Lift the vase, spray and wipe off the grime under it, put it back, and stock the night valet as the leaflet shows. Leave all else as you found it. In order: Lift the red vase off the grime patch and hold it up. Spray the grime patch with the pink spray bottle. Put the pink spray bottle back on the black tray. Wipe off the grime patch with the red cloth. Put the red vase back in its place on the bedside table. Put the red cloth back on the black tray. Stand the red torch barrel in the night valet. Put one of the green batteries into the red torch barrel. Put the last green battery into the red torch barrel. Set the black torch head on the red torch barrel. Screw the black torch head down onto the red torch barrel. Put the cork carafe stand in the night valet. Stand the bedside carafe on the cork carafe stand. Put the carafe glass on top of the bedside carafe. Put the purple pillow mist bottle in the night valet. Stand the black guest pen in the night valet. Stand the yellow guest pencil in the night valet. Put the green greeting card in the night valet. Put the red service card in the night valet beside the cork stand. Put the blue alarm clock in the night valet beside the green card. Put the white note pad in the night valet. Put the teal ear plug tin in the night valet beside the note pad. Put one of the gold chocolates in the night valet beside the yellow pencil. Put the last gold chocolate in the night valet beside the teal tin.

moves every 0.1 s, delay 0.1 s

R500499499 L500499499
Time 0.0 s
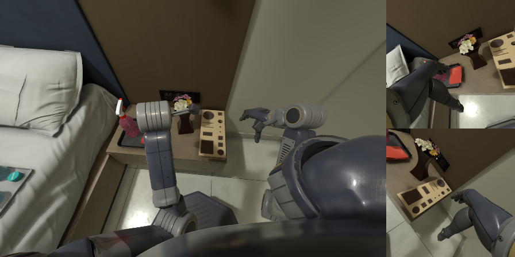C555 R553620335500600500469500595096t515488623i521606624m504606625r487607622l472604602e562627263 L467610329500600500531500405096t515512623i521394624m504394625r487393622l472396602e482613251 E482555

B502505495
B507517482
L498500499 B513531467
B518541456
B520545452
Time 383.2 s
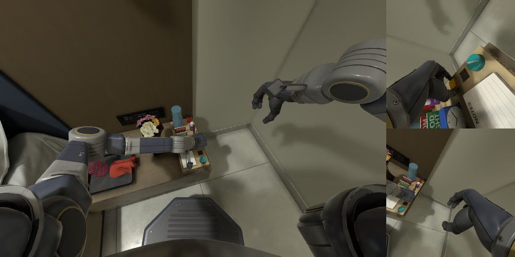C554 R547580326500600500486500599046t515516624i523577626m506577626r490540566l479539560e619545261 L500675349489591539404501471012t514471624i515432625m506455563r490457556l478458550e413593305 E500554

Lt500507500i500495500m500500502r500501501l500501501
Lt501508500i500494500m500501506r500501502l501503503
Lt502508500i501494500r500502506l500501504
L499500500i500494500m500500506r500501504l501502504
Lt502504501m500500506r500501507l501501505
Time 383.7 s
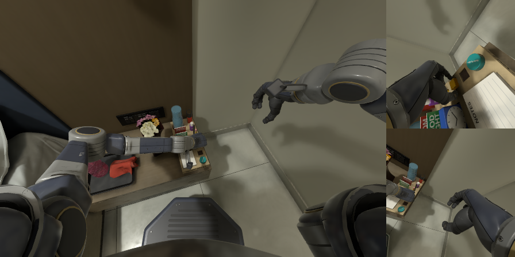C554 R547580326500600500486500599046t515516624i523577626m506577626r490540566l479539560e619545261 L500675349489591539404501471022t514479624i515427625m506456568r490459560l478460554e413593305 E500554

L499492499t501500500i500499500m500500505r500501506l501501505
L499471499t501493500i501506500m500500502r500501503
L495454498499499500500t501487498i502512499m500500497r500500498l500499499
L487450495498495498500t500499500i500500501m500500501r500500501l500500501e480467505
L479453492496491497500i499498501e474472497
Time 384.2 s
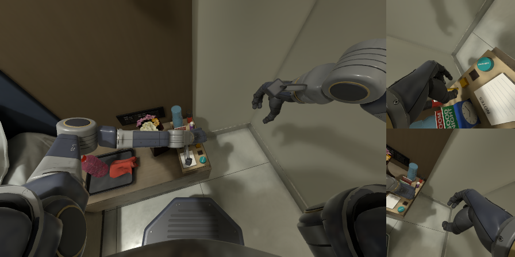C554 R547580326500600500486500599046t515516624i523577626m506577626r490540566l479539560e619545261 L498661348488592538405501470013t516472623i516433625m506456571r490460564l478461558e409585307 E500554

L473457490495489497500m500500502r500500502e471476491
L470458490495488496500m500500501e469478486
L469458489495488496500e469477483
L469459489495488496500e471476481
L469459489495487496500e473473480
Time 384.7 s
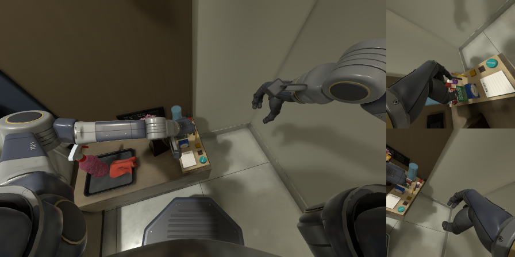C554 R547580326500600500486500599046t515516624i523577626m506577626r490540566l479539560e619545261 L483637342488595528414504450020t515478624i515428626m506457574r490460566l478461560e393572301 E500554

L469459489495487496500e475471478
L469459489495488496500e477470475
L469458489495488496500
L469458489495488496500
L469459489495488496500
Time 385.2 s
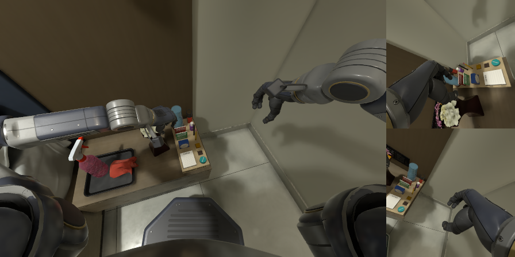C554 R547580326500600500486500599046t515516624i523577626m506577626r490540566l479539560e619545261 L466614335491598516428505430020t515478624i515428626m506457574r490460566l478461560e378556287 E500554

L470459490495488496500
L470459489495488496500e489475463
L469459489495487496500e490476460
L469459489495488496500e492485461
L469459489494488496500e493502470
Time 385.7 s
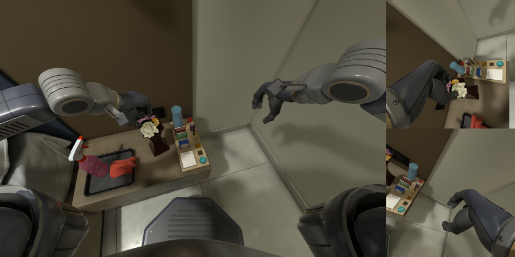C554 R547580326500600500486500599046t515516624i523577626m506577626r490540566l479539560e619545261 L449591329496600506447503415020t515478624i515428626m506457574r490460566l478461560e370542265 E500554

L474466490495490497500e495508480
L486482495497495498500
hold
hold
hold
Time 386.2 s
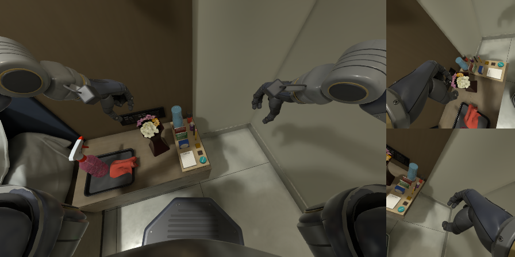C554 R547580326500600500486500599046t515516624i523577626m506577626r490540566l479539560e619545261 L440580326500600500457500410020t515478624i515428626m506457574r490460566l478461560e368543255 E500554

hold
hold
Le500508505
Le499518509
Le500522512
hold
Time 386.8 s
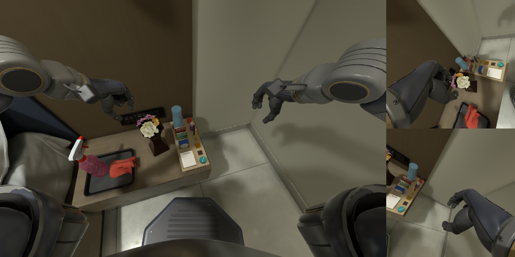C554 R547580326500600500486500599046t515516624i523577626m506577626r490540566l479539560e619545261 L440580326500600500457500410020t515478624i515428626m506457574r490460566l478461560e367547257 E500554

hold
hold
B500500501
B499501505
B498502511
B498504518
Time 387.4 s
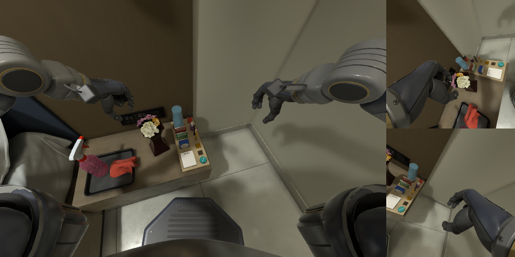C554 R547580326500600500486500599046t515516624i523577626m506577626r490540566l479539560e619545261 L440580326500600500457500410020t515478624i515428626m506457574r490460566l478461560e367550258 E500554

B497505524
B496506530
B495506536
B494507542
B493509547
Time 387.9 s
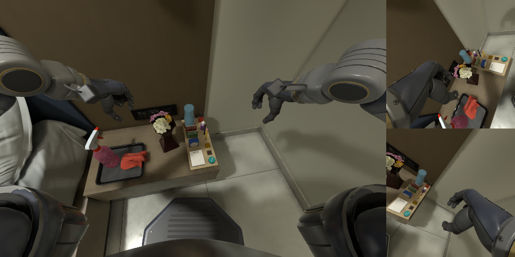C554 R547580326500600500486500599046t515516624i523577626m506577626r490540566l479539560e619545261 L440580326500600500457500410020t515478624i515428626m506457574r490460566l478461560e367550258 E500554

B493510552
B492511557
B491511561
B491512565
B491513569
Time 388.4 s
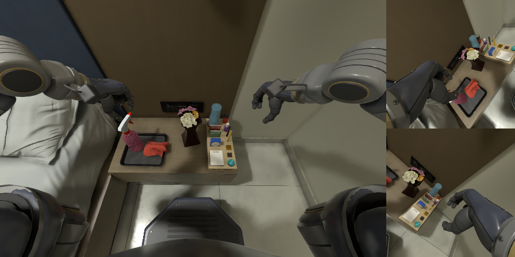C554 R547580326500600500486500599046t515516624i523577626m506577626r490540566l479539560e619545261 L440580326500600500457500410020t515478624i515428626m506457574r490460566l478461560e367550258 E500554

B490513573
B489513575
B488514578
L500499499 B488515580
B488515581
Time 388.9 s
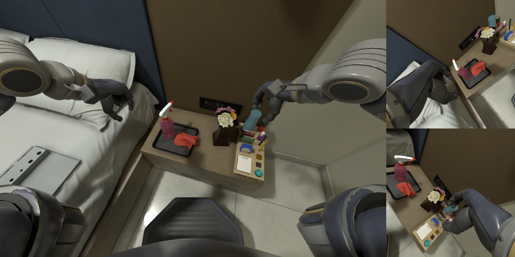C554 R547580326500600500486500599046t515516624i523577626m506577626r490540566l479539560e619545261 L440580326500600500457500410020t515478624i515428626m506457574r490460566l478461560e367550258 E500554

B488515582
B488515583
B488515583
B488515582
B489514581
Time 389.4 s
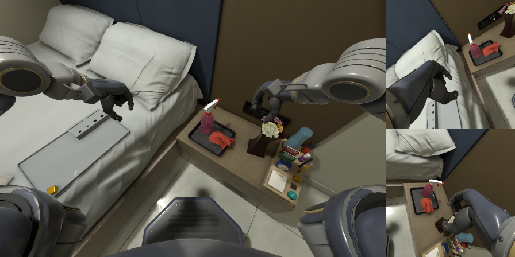C554 R547580326500600500486500599046t515516624i523577626m506577626r490540566l479539560e619545261 L440580326500600500457500410020t515478624i515428626m506457574r490460566l478461560e367550258 E500554

B489514580
B489514578
B489514576
B489514573
B490513570
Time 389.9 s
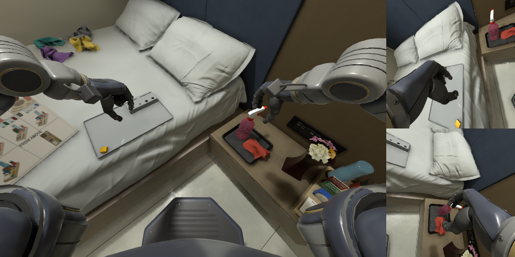C554 R547580326500600500486500599046t515516624i523577626m506577626r490540566l479539560e619545261 L440580326500600500457500410020t515478624i515428626m506457574r490460566l478461560e367550258 E500554

B491512566
B491511562
B492511558
B492510553
B493509548
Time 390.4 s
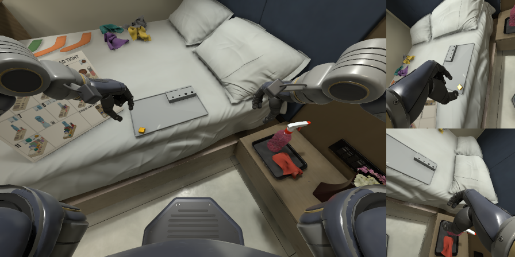C554 R547580326500600500486500599046t515516624i523577626m506577626r490540566l479539560e619545261 L440580326500600500457500410020t515478624i515428626m506457574r490460566l478461560e367550259 E500554

B494508543
B495507537
B496506531
B497504526
B497503520
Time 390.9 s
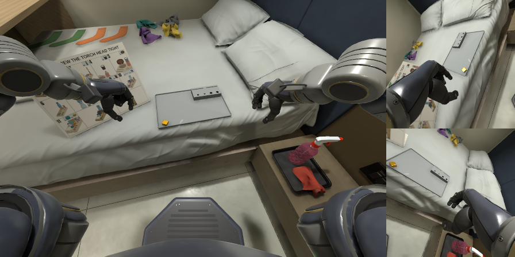C554 R547580326500600500486500599046t515516624i523577626m506577626r490540566l479539560e619545261 L440580326500600500457500410020t515478624i515428626m506457574r490460566l478461560e367550259 E500554

B498503513
B499502506
hold
hold
hold
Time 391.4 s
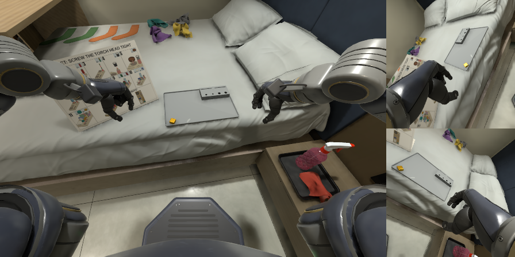C554 R548580326500600500486500599046t515516624i523577626m506577626r490540566l479539560e619545261 L440580326500600500457500410020t515478624i515428626m506457574r490460566l478461560e368550259 E500554

hold
hold
R483509507500503500500t500501500i500499499m500499499 L485500497
R466519514500506500500t500505500i500496499m500497499r500500499l500500499e483501554 L471500495
R459522517500507500500t500503500i500497500m500496500r500499500l501500500e476504562 L465500494
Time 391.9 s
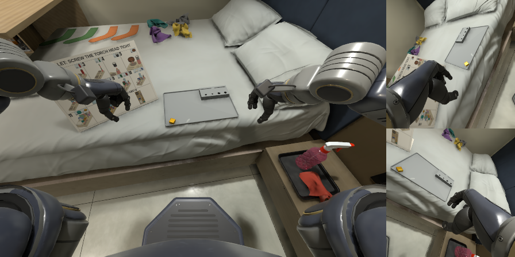C554 R542583328500600500489500599044t515517624i523576625m506576625r490540566l479539560e617544266 L436580325500600500457500410020t515478624i515428626m506457574r490460566l478461560e367552256 E500554

R460522517500507500500t500503500i500499500m500499500r500500499l501500500 L469499495
R461521516501507500500t501507499i500497500m500496499r500500498l500500499 L481499496
R461521516501507500500t500501500i500499500m500499500r500501500l499500500
R461522517501507500500t500506500i500497500m500496500r500500499l500500499
R461522517501507500500t499497501i500501501m500501501r500500501l500500501e456504539
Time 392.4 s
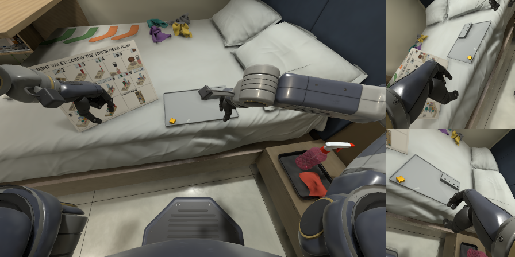C554 R520596338500600500502500600034t516523624i523572625m506572625r490540565l478539559e600544297 L425580324500600500457500410020t515478624i515428626m506457574r490460566l478461560e366558246 E500554

R461521516500507500500i500501500e457505533
R462521516500507500500r500500501e454511529
R461521516501507500500e454513525
R461521516501506501500e453514520
R462522516500506501500e456513515
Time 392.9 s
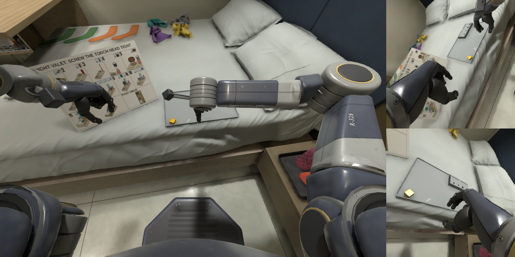C554 R498609347501600500516500599037t515521625i523573625m506573625r490540566l478539560e575549315 L425580324500600500457500410020t515478624i515428626m506457574r490460566l478461560e366558246 E500554

R462522516500507500500
R461521516501507500500
R461521516501507501500
R462521516501507501500e452513501
R465520516501506501500 Le499497499
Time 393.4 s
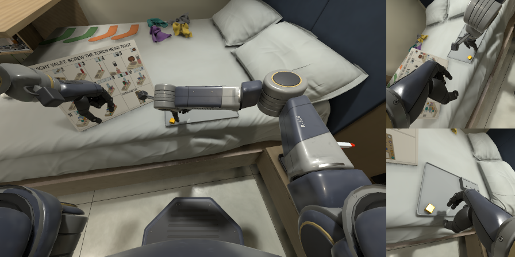C554 R477620357500600500529500596037t515520625i523573625m506573625r490540566l478539560e549557321 L425579324500600500457500410020t515478624i515428626m506457574r490460566l478461560e366557246 E500554

R477512510500504501500
R491504504
R499500501
hold
hold
hold
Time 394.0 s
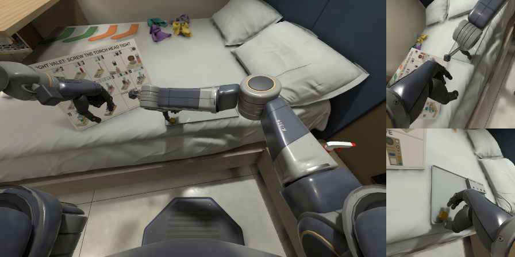C554 R468624361500600500533500594037t515520625i523573625m506573625r490540566l478539560e535560320 L426579324500600500457500410020t515478624i515428626m506457574r490460566l478461560e366556245 E500554

hold
hold
hold
R500500499 L502499499
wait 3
R501506499
R502513499501500499500
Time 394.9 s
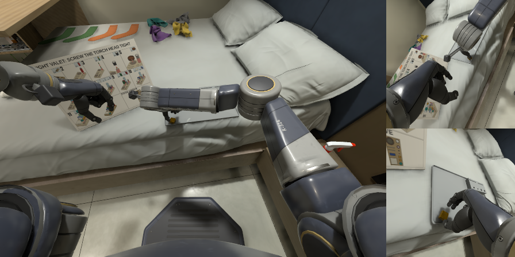C554 R468625361500600500533500594037t515520625i523573625m506573625r490540566l478539560e535560320 L426579324500600500457500410020t515478624i515428626m506457574r490460566l478461560e366556246 E500554

R501515499
R501512499
R501508499
R501504500
hold
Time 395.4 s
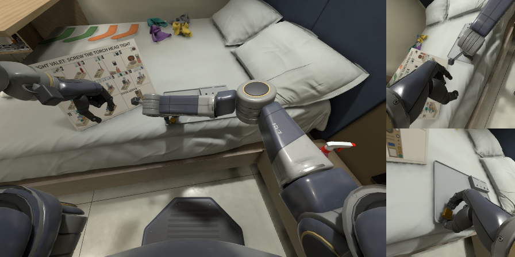C554 R468631361501600500533499594037t515520625i523573625m506573625r490540566l478539560e535564319 L426579324500600500457500410020t515478624i515428626m506457574r490460566l478461560e366556246 E500554

hold
Rt500505500i500497500m500496500
R501500500t500506500i500496500m500495500
Ri500496500m500495500
Rt501506500i500496500m500495500
Rt501501500i500496501m500495500
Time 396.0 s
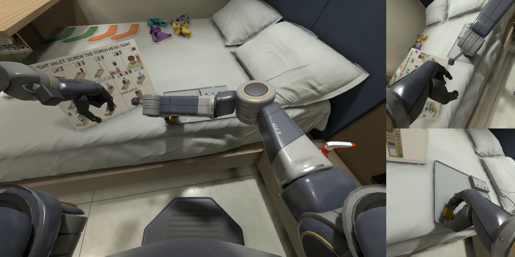C554 R468632361501600500533499594031t514523625i523570625m506569625r490540566l478539560e534564319 L426579324500600500457500410020t515478624i515428626m506457574r490460566l478461560e366556246 E500554

Ri500496501m500495500
Ri500495500m500500499
Ri500493499m500501499
Rt500505499i500497499m500498499
Rt501509498i500497499m500495499r500500499l501500499
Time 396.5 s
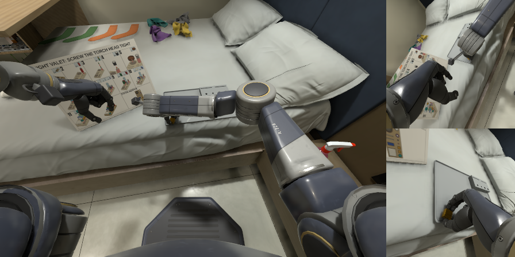C554 R468632361501600500533499594027t515523625i524563626m506566625r490540566l478539560e534564319 L426579324500600500457500410020t515478624i515428626m506457574r490460566l478461560e366556246 E500554

Rt501513497i499496498m500493498r500500497l501500497
Rt501515496i499494498m500493498
Rm500493498r500500497
Rt502514497r500500497l501500497
Rt503514497m500492497
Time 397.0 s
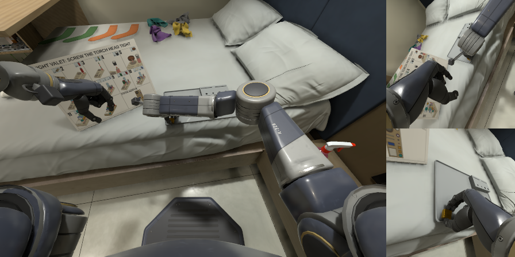C554 R468632361501600500533499594022t514525624i523561625m506565625r490540563l479539557e534564319 L426579324500600500457500410020t515478624i515428626m506457574r490460566l478461560e366556246 E500554

Rr500500497
Rr500500497l500500498
R500498499
R500490499
R503480498t504514497i499496499r500501498l500501499
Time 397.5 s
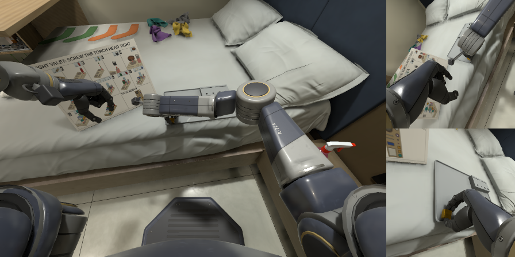C554 R468631361501600500533499594022t514525624i523561625m507564625r490540559l479539553e535564319 L426579324500600500457500410020t515478624i515428626m506457574r490460566l478461560e366555246 E500554

R515473493500497500500t502511498m499494498l500501499e520483504
R528472487500493500500t501509498i500497499l500501499e539480504
R537473484500491500500t500509498r499501499l500501499e549482502
R540475482500490500500t500511498i500495499e551483497
R540478481499490500500t500512497m500494498r499501499l500501499e552483493
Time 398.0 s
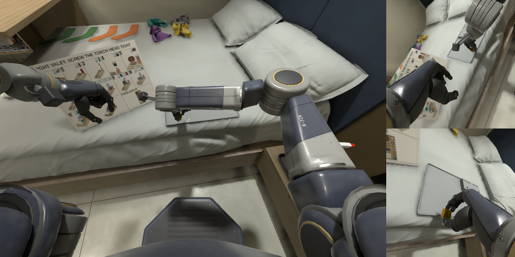C554 R481617355500600501523499597022t516526624i524562625m506564625r490541557l478541552e549556321 L426579324500600500457500410020t515478624i515428626m506457574r490460566l478461560e366555245 E500554

R540477482499490500500t499513497m500493498r500502499l500501499
R541476482500490500500i499495498
R541478481499490500500m500493497
R540477482499490500500e548486475
R541477482500490499500e548486470
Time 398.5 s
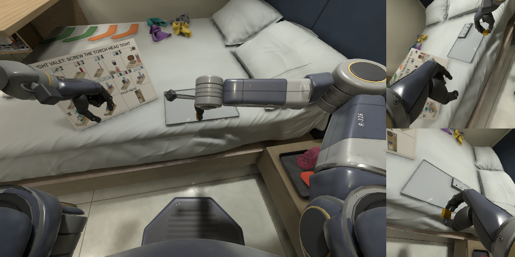C554 R503604345500600500504500600022t516526624i524561625m506564625r490543556l478542551e578547313 L426578324500600500457500410020t515478624i515428626m506457574r490460566l478461560e366555246 E500554

R541477481500489499500t500511498i499496499e549488463
R541477482499490500500t500509498i499497499m500494498e546493458
R540477482499490500500t500511498i499496499e544508456
R540477482500490500500t500512497m499493498e540519454
R541478482500490500500t500513497i499495499m499493497e535516449
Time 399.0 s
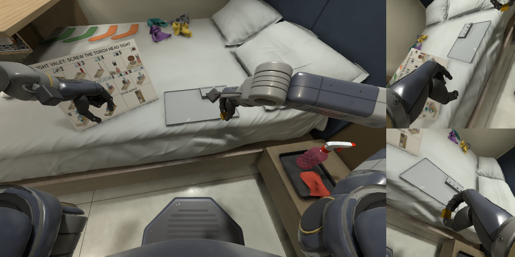C554 R525592335500600501484499599022t516526625i524562625m507564625r490543556l478542551e604544292 L426579324500600500457500410020t515478624i515428626m506457574r490460566l478461560e366556246 E500554

R541478482499490500500e530512446
R541477482499490500500e523513447
R538478483500491499500e516514454
R523487489500494499500e507508474
Re502502493
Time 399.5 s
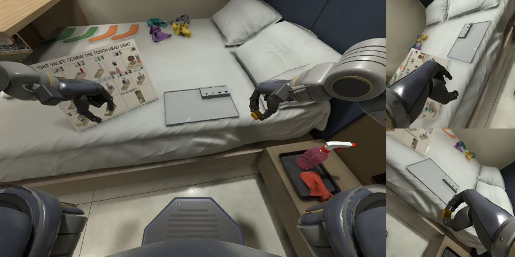C554 R546580326500600501467499594022t516526625i523561625m506564625r490543556l478542551e619552263 L426578324500600500457500410020t515478624i515428626m506457574r490460566l478461560e366556246 E500554

Rt499510498i500496499
R500500500t499508498i500497499m500495498
hold
Rt499509498 B499497495
B497493485
